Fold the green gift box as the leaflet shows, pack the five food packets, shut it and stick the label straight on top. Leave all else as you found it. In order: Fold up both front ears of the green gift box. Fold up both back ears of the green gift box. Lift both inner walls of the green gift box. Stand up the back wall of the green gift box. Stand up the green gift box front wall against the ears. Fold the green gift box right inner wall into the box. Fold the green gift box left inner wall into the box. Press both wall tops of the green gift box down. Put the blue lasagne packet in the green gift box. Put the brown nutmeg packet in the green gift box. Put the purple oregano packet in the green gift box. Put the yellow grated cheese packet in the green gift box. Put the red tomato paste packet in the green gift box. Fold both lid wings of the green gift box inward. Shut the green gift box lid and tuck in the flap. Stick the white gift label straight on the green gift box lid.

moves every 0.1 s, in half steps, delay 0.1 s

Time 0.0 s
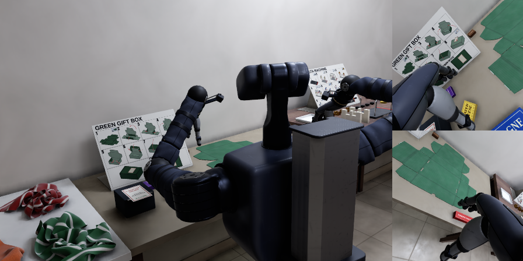C516 R623606586500600500455500589096t515488623i521606624m504606625r487607622l472604602e675563496 L493606586500600500544500410096t515512623i521394624m504394625r487393622l472396602e466610516

hold
R500498500 L500498500
R500492500e500492500 L500492500e500492500
R500482500e500482500 L500482500e500482500
R500474498e500472500 L500472498e500474500
R500466498e500464500 L500466498e500466500
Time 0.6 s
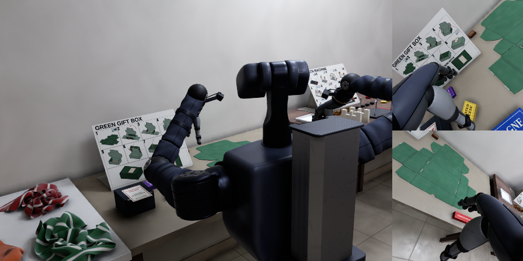C516 R623604586500600500455500589096t515488623i521606624m504606625r487607622l472604602e675561496 L493604586500600500545500410096t515512623i521394624m504394625r487393622l472396602e466608516

R500458500e500460500 L500460500e500460500
R500452500e500460500 L498454500e500454502
R500450500e500460500 L500448500e500452502
R500454500e500460500 L500454500e500456502
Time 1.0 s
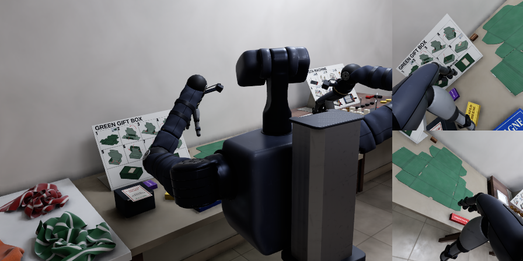C516 R623595586500600500455500589096t515488623i521606624m504606625r487607622l472604602e675553496 L493595586500600500545500410096t515512623i521394624m504394625r487393622l472396602e466600516

R500460500e500460500 L500460498e500462500
R500460500e500460500 L500462498e500462500
R500462500e500460500 L500462500e500462500
R500462498e500462500 L500462500e500460500
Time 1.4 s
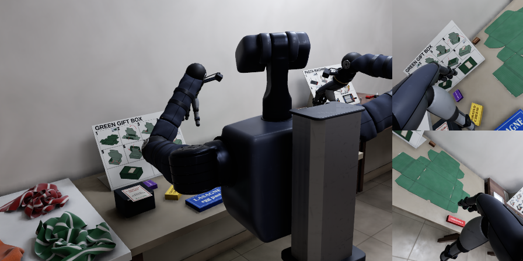C516 R623586586500600500455500589096t515488623i521606624m504606625r487607622l472604602e675544496 L493586586500600500544500410096t515512623i521394624m504394625r487393622l472396602e466590516

R500462498e500462500 L500462500e500462500
R500458500e500460500 L500458500e500460500
R498460500e500460500 L500460500e500460500
R500462500e500462500 L500462498e500462500
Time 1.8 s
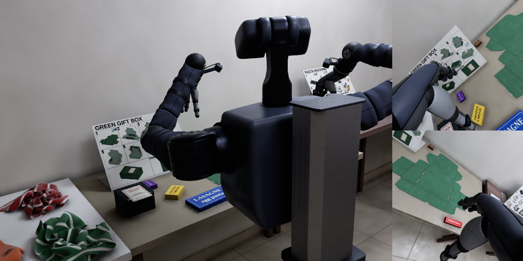C516 R623577586500600500455500589096t515488623i521606624m504606625r487607622l472604602e675535496 L493577586500600500545500410096t515512623i521394624m504394625r487393622l472396602e466581516

R500462500e500462500 L498464499e500464500
R500462500e500462500 L498462500e500462500
R500462500e500462500 L500462500e500462500
R500464498e500462500 L500462500e500462500
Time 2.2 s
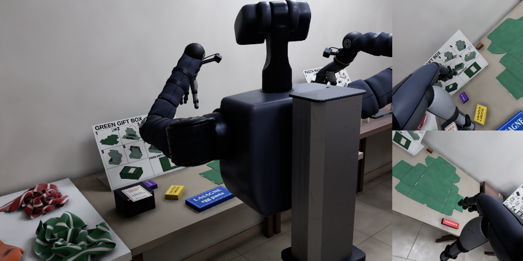C516 R623568586500600500455500589096t515488623i521606624m504606625r487607622l472604602e675527496 L493569586500600500545500410096t515512623i521394624m504394625r487393622l472396602e466573516

R500460498e500460500 L500460500e500460500
R500460500e500460500 L500462500e500460500
R500460500e500460500 L500460498e500460500
R500460500e500460500 L500460498e500460500
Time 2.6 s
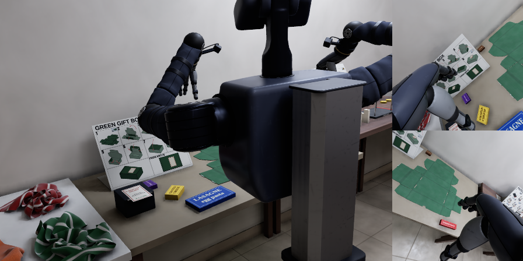C516 R623560586500600500455500589096t515488623i521606624m504606625r487607622l472604602e675518496 L493560586500600500545500410096t515512623i521394624m504394625r487393622l472396602e466564516

R500458500e500460500 L500460500e500460500
R500460500e500460500 L500460500e500460500
R498460500e500460500 L500460500e500460500
R498464499e500462500 L500462500e500462500
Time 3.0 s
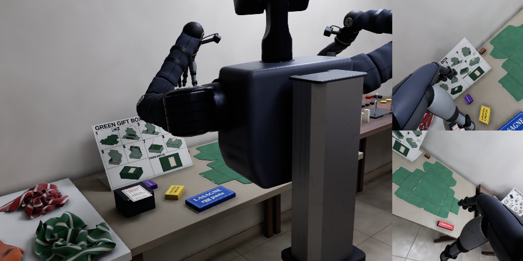C516 R623550586500600500455500589096t515488623i521606624m504606625r487607622l472604602e675507496 L493550586500600500545500410096t515512623i521394624m504394625r487393622l472396602e466553516

R500462498e500464500 L500462500e500462500
R500462500e500464500 L500464498e500464500
R500464500e500464500 L500464498e500464500
R500466500e500464500 L500464500e500464500
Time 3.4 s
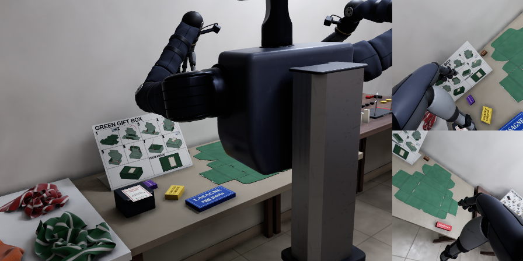C516 R623543586500600500455500589096t515488623i521606624m504606625r487607622l472604602e675501496 L493543586500600500544500410096t515512623i521394624m504394625r487393622l472396602e466547516

R500470500e500464500 L500468500e500468498
R500476500e502466500 L500478500e499476496
R500486500e502478500 L498488500e498486499
hold
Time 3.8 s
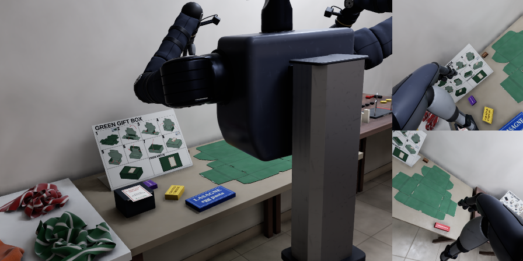C516 R623536586500600500455500589096t515488623i521606624m504606625r487607622l472604602e675493496 L493536586500600500544500410096t515512623i521394624m504394625r487393622l472396602e466540516

L500498500
hold
hold
R500498498
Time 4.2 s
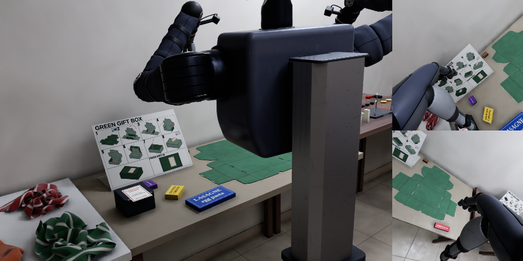C516 R623536586500600500455500589096t515488623i521606624m504606625r487607622l472604602e675492496 L493536586500600500545500410096t515512623i521394624m504394625r487393622l472396602e466540516

B500500499
B500500494
B500500485
B500500475
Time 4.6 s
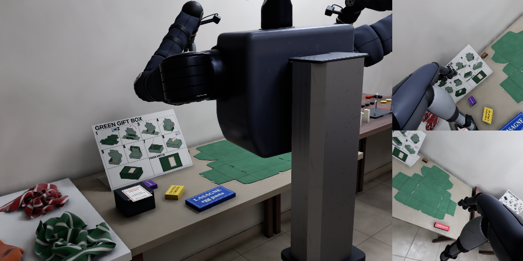C516 R624536585500600500456500590096t515488623i521606624m504606625r487607622l472604602e675492495 L494536587500600500543500410096t515512623i521394624m504394625r487393622l472396602e467540517

R504500499 B500500465
L504498499 B500500456
R503498497 L504498499 B500500448
B500500441
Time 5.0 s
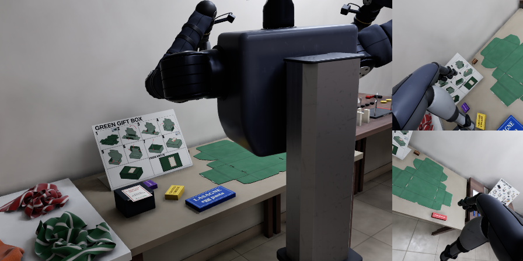C516 R639536576500600500467500594096t515488623i521606624m504606625r487607622l472604602e679492483 L511536593500600500533500406096t515512623i521394624m504394625r487393622l472396602e474540525

L502500500 B500500435
R501500498 B500500430
B500500425
B500500422
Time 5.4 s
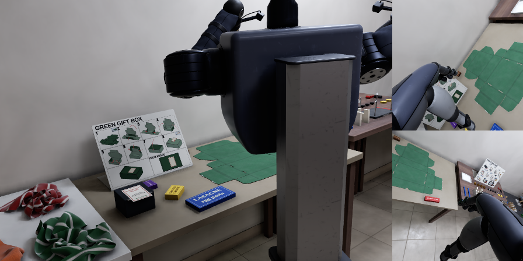C516 R663536557500600500487500599096t515488623i521606624m504606625r487607622l472604602e683492458 L541536600500600500513500401096t515512623i521394624m504394625r487393622l472396602e490540540

B500500421
B500500421
B500500422
B500500424
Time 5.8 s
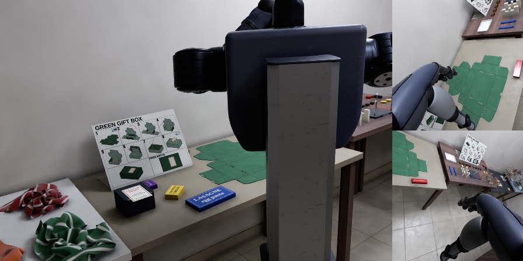C516 R686536528500600500511500599096t515488623i521606624m504606625r487607622l472604602e681492428 L577536599500600500489500401096t515512623i521394624m504394625r487393622l472396602e513540554

B500500427
B500500432
B500500438
B500500445
